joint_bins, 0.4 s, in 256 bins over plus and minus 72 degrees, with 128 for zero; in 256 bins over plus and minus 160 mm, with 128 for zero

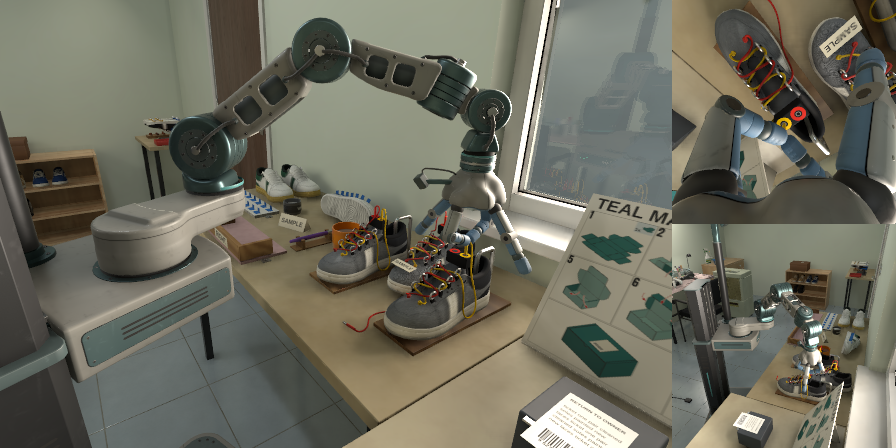R joints -8 67 46 69 0 65 -43, 472 -399 148, 0 0 -100, 96 -28 0, 0, tips 0 -8 128, 114 0 147, 0 9 128, -114 0 146. Torso joints 591. Base. Camera -229 -583 456, 77 54 -35, 58 -82 0

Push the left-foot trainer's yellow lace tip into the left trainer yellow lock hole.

128 128 129 128 128 126 128 0 128 129 127 126 128 130 128 126 127 130 128 130 128 128 128 128
